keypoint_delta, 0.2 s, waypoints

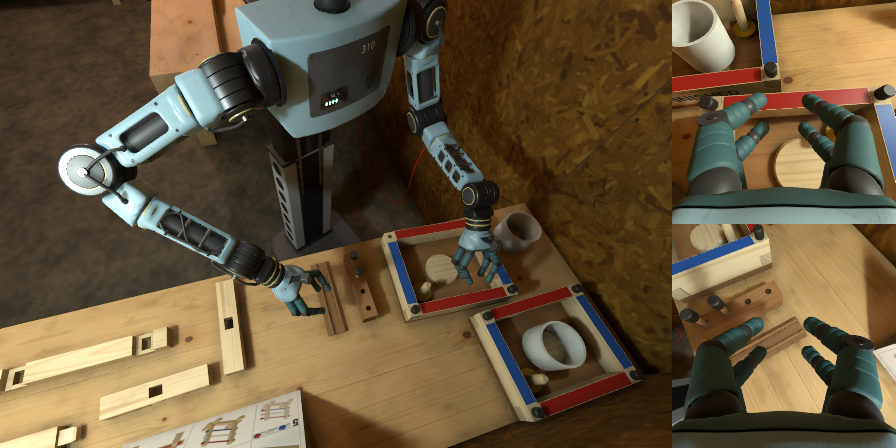R -16 756 223, 69 71 -16, -24 1 -97, 41, tips 18 -29 131, 19 28 131, -19 29 131, -19 -29 132. L 403 765 292, 10 71 -70, -99 1 -13, 36, tips 19 26 131, 19 -26 132, -19 -25 131, -19 25 131. Base. Camera 906, 3 86 50, 100 -4 0

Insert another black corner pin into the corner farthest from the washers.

R500500500499500496501500505t500500500i500500500m500500500r500500500 L437499513488503506480503496t500499500i500500500m500500500r500501500 B500500500
